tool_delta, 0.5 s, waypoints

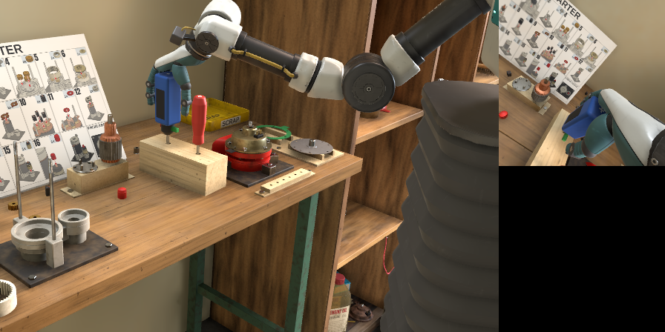R -142 403 1282, -4 100 -2, -81 -2 58, 76, tips 16 1 124, 21 92 126, 4 91 125, -13 92 122, -28 94 108. Base. Camera 557, 3 38 92, 100 -7 0

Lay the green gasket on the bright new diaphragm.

R479499491500500500499t499501500i500499500m500500500r500501500l499500500 B500500501
